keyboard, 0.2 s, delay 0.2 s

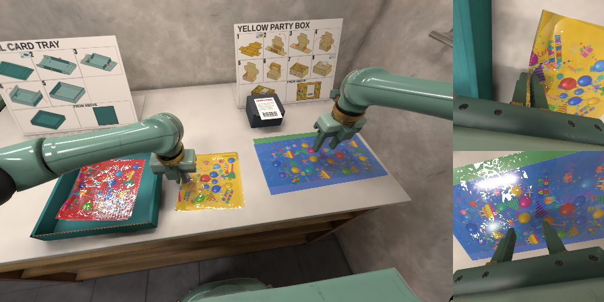R 306 444 353, 1 100 -1, 98 -1 19, 47. L -138 496 266, 0 100 0, 100 0 6, 8. Base. Head -8 53. Camera 1292, 0 80 60, 100 0 0

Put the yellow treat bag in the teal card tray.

L> x5
